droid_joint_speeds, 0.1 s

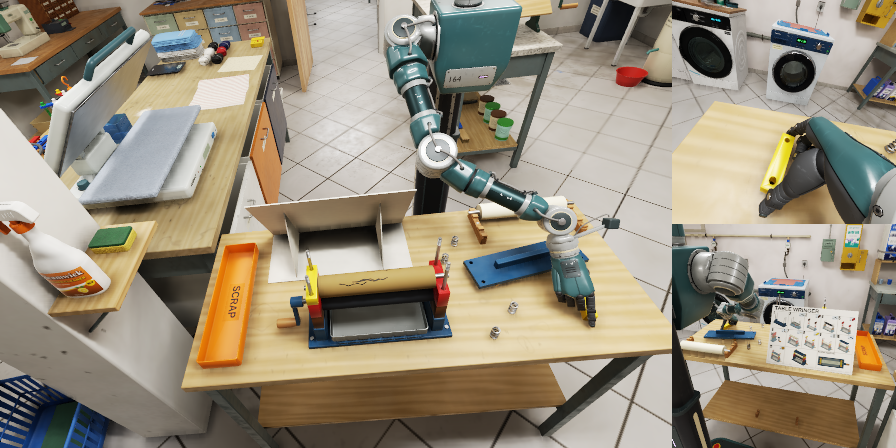R joints 54 -8 -86 52 16 -48 102, 608 243 835, 7 42 -91, 99 -17 0, 72, tips 16 -13 123, 16 105 124, 6 43 74, -10 40 63, -22 40 58. Torso joints 796. Base. Camera 1090 -277 1630, -70 -10 -71, -4 99 -10

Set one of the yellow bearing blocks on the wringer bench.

[0.00, 0.00, 0.00, 0.02, 0.00, -0.02, 0.00, 0.25, 0.000, 0.000, 0.000, 0.000, 0.000, 0.000, 0.000, 0.000, 0.000, 0.000, 0.000, 0.000, 0.010, -0.002, 0.008, 0.000, 0.000, 0.000, 0.00]
